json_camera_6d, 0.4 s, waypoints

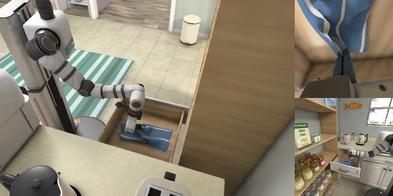R -93 144 1149, -22 65 73, -12 72 -68, 2. Camera 1699, 3 -71 -70
{"arm": {"position": [-0.093, 0.144, 1.149], "rotation": [0.967, 0.242, 0.081, -0.123, 0.720, -0.683], "gripper": 0.002}}

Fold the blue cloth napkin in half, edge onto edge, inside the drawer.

{"arm": {"position": [-0.092, 0.124, 1.130], "rotation": [0.967, 0.242, 0.083, -0.121, 0.718, -0.686], "gripper": 0.000}}
